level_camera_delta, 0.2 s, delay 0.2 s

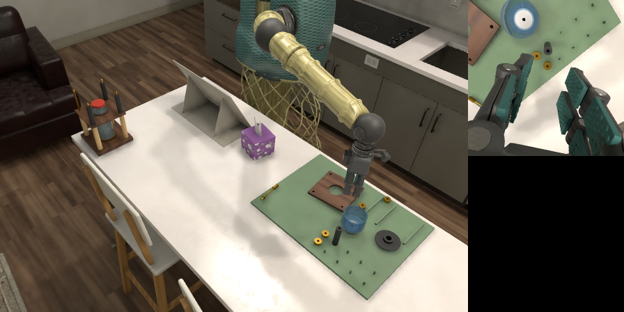R 384 938 889, 1 100 0, -28 0 -96, 40. Base. Camera 1250, 0 67 74, 100 -1 0

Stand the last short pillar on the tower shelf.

R500507500 B500500500
